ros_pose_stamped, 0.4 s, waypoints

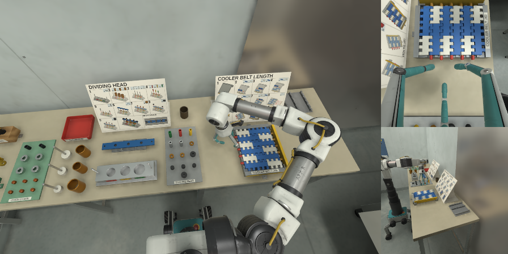R 470 -267 97, 0 -35 -94, -87 47 -18, 60, tips 0 -36 199, 32 18 200, -32 18 199. Base. Head -6 60. Camera 66 -16 1002, 49 -5 -87, -10 -99 0
pose: {position: {x: 0.4696, y: -0.2668, z: 0.0967}, orientation: {x: 0.493, y: -0.851, z: 0.157, w: 0.089}}
gripper: {position: 0.0601}
thumb: {thumb_x: 0.0000, thumb_y: -0.0363, thumb_z: 0.1993}
index: {index_x: 0.0316, index_y: 0.0183, index_z: 0.1995}
middle: {middle_x: -0.0315, middle_y: 0.0183, middle_z: 0.1992}
base: {forward: 0.0000, left: 0.0000, turn_left: 0.000}
head: {pan: -0.100, tilt: 1.050}

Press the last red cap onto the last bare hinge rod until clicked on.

pose: {position: {x: 0.4421, y: -0.2526, z: 0.1158}, orientation: {x: 0.482, y: -0.830, z: 0.242, w: 0.140}}
gripper: {position: 0.0599}
thumb: {thumb_x: 0.0000, thumb_y: -0.0368, thumb_z: 0.1993}
index: {index_x: 0.0317, index_y: 0.0184, index_z: 0.1995}
middle: {middle_x: -0.0312, middle_y: 0.0180, middle_z: 0.1995}
base: {forward: 0.0000, left: 0.0001, turn_left: 0.000}
